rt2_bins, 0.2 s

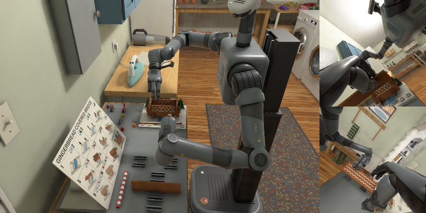R 459 70 1020, -1 36 -93, 0 93 36, 75, tips 17 1 124, 28 92 125, 6 93 125, -13 40 67. L 373 204 955, -2 -83 -55, -1 55 -83, 1, tips 17 -37 123, 24 -55 125, 6 -55 124, -13 -42 56. Base. Camera 347 1065 1638, 8 -82 -56, -100 -9 -1

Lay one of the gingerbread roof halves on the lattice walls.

0 127 157 121 137 128 127 57 128 128 128 128 128 128 128 128 128 128 128 128 128 111 135 107 128 128 255 128 128 128 128 128 128 128 128 128 128 128 128 128 128 128
